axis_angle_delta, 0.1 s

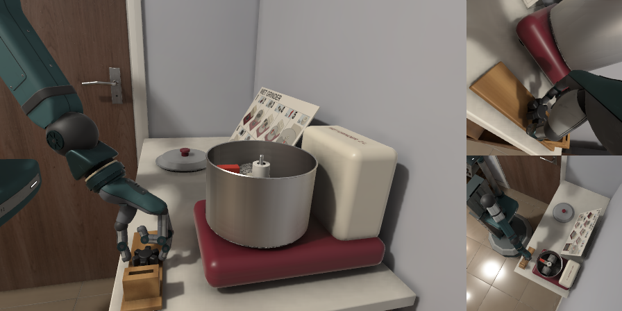R 475 -193 811, -2 -30 -95, 100 -4 0, 29, tips 15 16 125, 15 77 126, 7 44 74. Base. Camera 556 -629 1149, 15 93 -33, 99 -14 4

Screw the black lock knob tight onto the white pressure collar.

position: 0.1 0.0 0.0; gripper: 2.8; thumb: 0.0 0.3 0.0; index: 0.0 -0.3 0.0; middle: 0.0 0.0 0.0
base: 0.0 0.0 0.0
